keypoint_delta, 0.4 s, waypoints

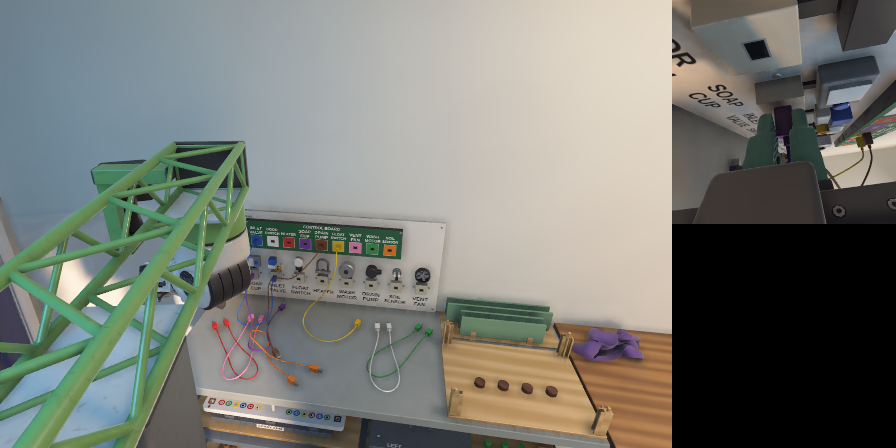R -339 825 1319, 81 0 59, 0 -100 0, 15. Base. Camera 930, 0 42 91, 100 0 0

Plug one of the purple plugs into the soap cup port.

R505499514498486504498515504 B500500500
